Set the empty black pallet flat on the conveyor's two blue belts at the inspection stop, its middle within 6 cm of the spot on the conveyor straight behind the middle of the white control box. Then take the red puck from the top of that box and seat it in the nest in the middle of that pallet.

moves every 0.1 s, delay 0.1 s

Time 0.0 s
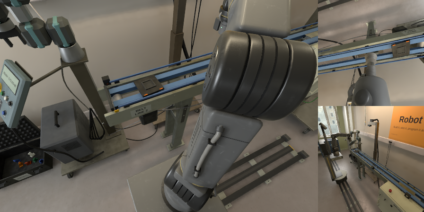C552 R553574374500600500409500460040e528533291 E476552

hold
R497503502
R491508504
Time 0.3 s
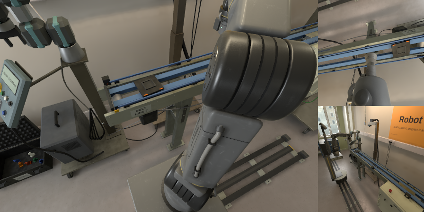C552 R553574374500600500409500460040e528533291 E476552

R484514508
R477520513
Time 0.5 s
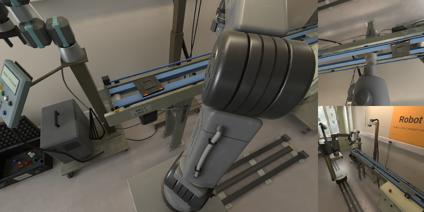C552 R550576375500600500408500460040e528533291 E476552

R471526516
R467530518
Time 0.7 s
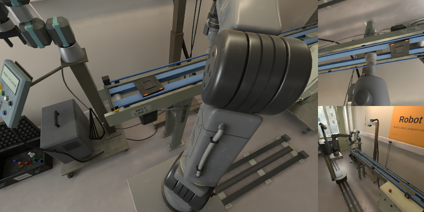C552 R545581379500600500409500460040e528533292 E476552

R464532519
R464532520
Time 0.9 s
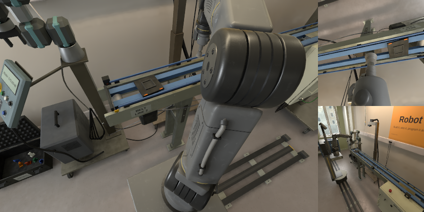C552 R537588383500600500409500460040e528534295 E476552

R464532519
R464532519
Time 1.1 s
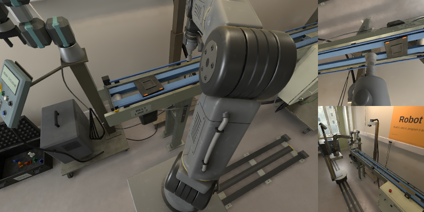C552 R529595387500600500409500460040e529535299 E476552

R464532519
R464532519
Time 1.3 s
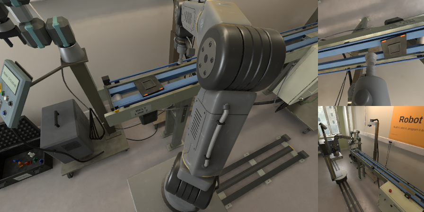C552 R521602391500600500409500460040e530537304 E476552

R465532519
R465532520
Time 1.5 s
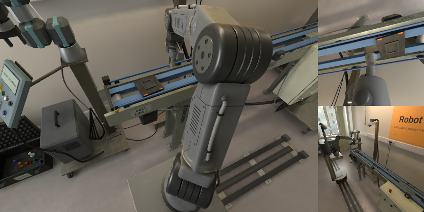C552 R513609396500600500409500460040e530539311 E476552

R465532519
R465532519
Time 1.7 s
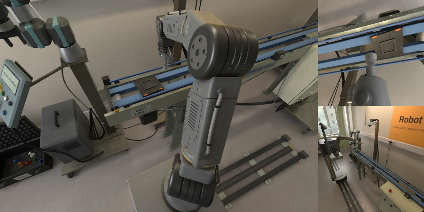C552 R506616400500600500409500460040e529542317 E476552

R465534518
R466535518e491523531
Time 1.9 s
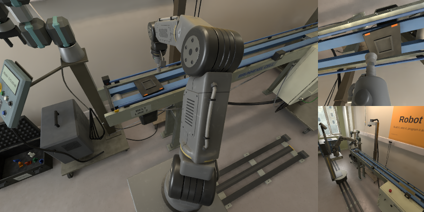C552 R498624404500600500409500460040e527546324 E476552

R471534516
R476532513
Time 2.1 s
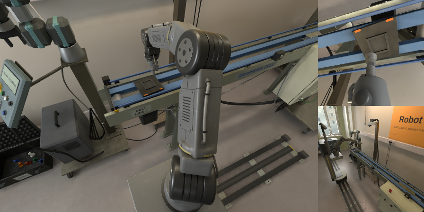C552 R491632408500600499409500460040e525552331 E476552

R482526509
R489518506
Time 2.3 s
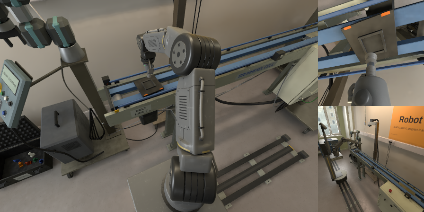C552 R486638410500600499409500460040e522556336 E476552

R495511503
hold
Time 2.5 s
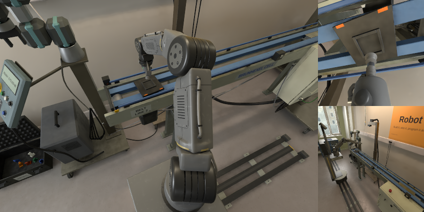C552 R484642412500600500409500460040e520559339 E476552

hold
hold
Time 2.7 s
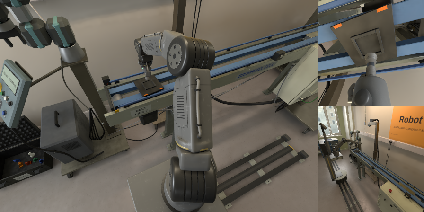C552 R484642412500600500409500460040e520560340 E476552

hold
R501506500
R503512499
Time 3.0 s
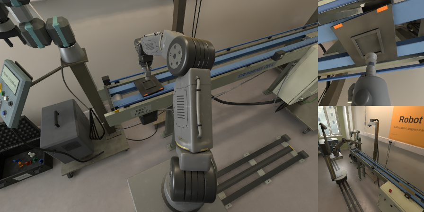C552 R484642412500600500409500460040e520560340 E476552

R503518499
R503520499500500500460
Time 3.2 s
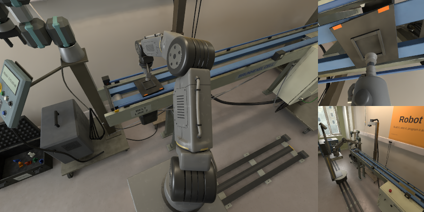C552 R484645412500600500409500460040e520560340 E476552

R501518499
R501513499
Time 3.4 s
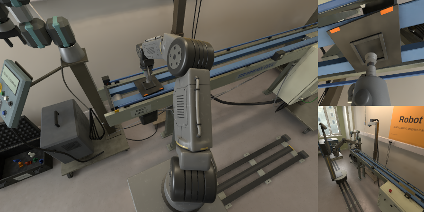C552 R485649411500600500409500460040e520562341 E476552

R500509500
R500508500
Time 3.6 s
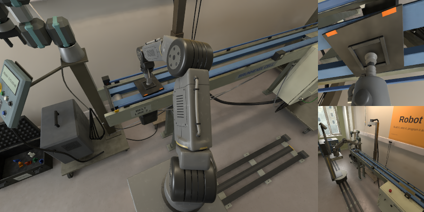C552 R485652411500600500409500460000e520563342 E476552

hold
hold
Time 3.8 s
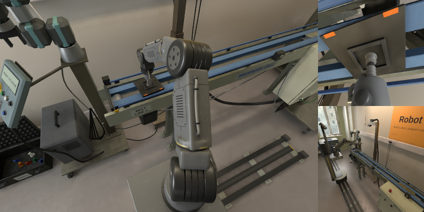C552 R485654411500600500409500460000e520563343 E476552

hold
R500498500
R500492500
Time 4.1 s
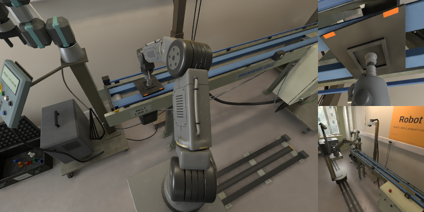C552 R485654411500600500409500460000e520563343 E476552

R500482500
R500475500
